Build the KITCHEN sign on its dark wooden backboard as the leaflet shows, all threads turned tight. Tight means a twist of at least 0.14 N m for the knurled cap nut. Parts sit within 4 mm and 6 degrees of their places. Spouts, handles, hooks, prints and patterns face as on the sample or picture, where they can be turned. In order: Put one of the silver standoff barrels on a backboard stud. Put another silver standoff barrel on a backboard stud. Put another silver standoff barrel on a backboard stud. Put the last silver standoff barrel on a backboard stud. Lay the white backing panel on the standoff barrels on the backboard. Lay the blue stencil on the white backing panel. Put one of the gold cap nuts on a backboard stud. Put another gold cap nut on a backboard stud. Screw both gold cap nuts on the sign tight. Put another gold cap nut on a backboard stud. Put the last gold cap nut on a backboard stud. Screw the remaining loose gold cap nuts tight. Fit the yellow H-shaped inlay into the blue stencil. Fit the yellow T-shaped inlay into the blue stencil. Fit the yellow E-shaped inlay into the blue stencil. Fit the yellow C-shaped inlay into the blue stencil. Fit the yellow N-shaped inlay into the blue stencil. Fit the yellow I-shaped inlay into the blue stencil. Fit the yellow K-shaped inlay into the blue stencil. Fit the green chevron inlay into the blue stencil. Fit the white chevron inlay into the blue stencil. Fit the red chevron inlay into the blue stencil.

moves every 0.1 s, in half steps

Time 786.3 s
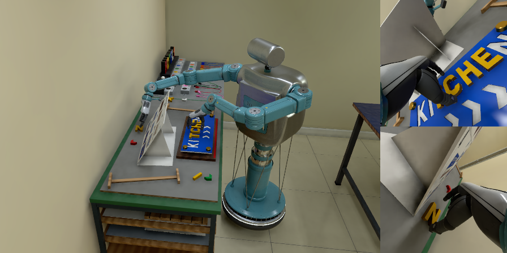C530 R431733660465594499502500400051t515501625i515591625m506543575e507679717 L514727634499600500599500486044t515494625i516413625m506457570e584677574

Lm500500504
Lm500499503
hold
L500498500t500495500i500505500m500500501
Lt500490500i500511500m500500501
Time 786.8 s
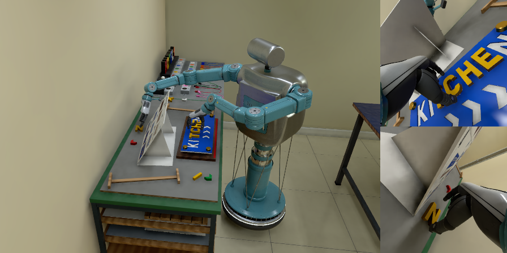C530 R431733660465594499502500400051t515501625i515591625m506543575e507679717 L514726634500600500599500486043t515493625i516414625m506456574e584676574

L500496500t500489500i500512500
L500496500500498500500t500490500i500512500
L500496502t500491500i500505500
Lt500493500i500505500
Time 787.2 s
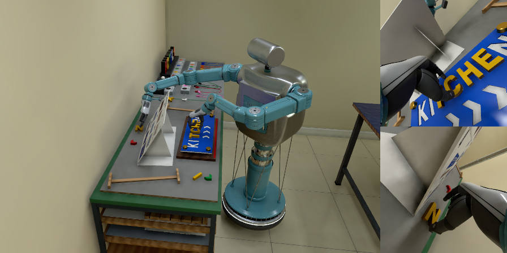C530 R431733660465594499502500400051t515501625i515591625m506543575e507679717 L514726634500600500599500487023t515480625i516428626m506456574e584676574

L500500502t500499499i500505499
L500502500t500500499i499502500
L500504500t500497499i500503499
L500504502500498500500t501491499i501507499m500500498
